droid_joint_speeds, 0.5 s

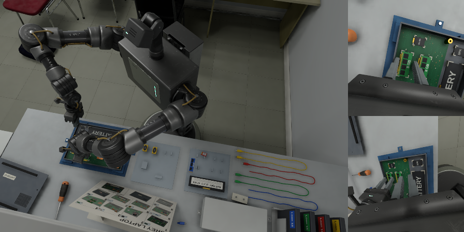R joints 113 26 -118 124 -63 -11 56, 501 -169 143, 31 6 -95, -73 -62 -28, 12. L joints 98 -4 -126 78 -38 5 -57, 589 -52 36, 19 -27 -94, -81 -58 0, 35. Torso joints 729. Base. Camera 454 540 1239, -30 -32 -90, -73 68 0

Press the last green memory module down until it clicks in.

[0.00, 0.00, 0.00, 0.00, 0.00, 0.00, 0.00, 0.89, 0.00, -0.01, 0.00, -0.02, 0.00, 0.01, 0.00, 0.89, 0.000, 0.000, 0.000, 0.000]
